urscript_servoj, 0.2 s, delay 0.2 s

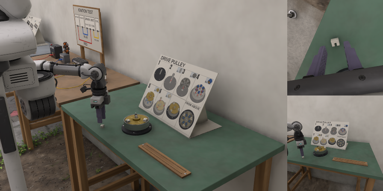R joints -99 96 88 137 -96 -88 2, 523 164 50, -1 0 -100, 64 77 -1, 34. Torso joints 627. Base. Camera 104 -1110 676, 42 83 -37, 89 -46 -4
servoj([-1.7240, 1.6712, 1.5274, 2.3919, -1.6763, -1.5327, 0.0320])
rq_move(176)
set_torso([0.627])
set_base([0.000, 0.000, 0.0000])

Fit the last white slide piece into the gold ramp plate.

servoj([-1.7150, 1.6381, 1.6192, 2.3929, -1.5870, -1.4941, 0.0246])
set_torso([0.632])
set_base([0.000, 0.000, -0.0001])
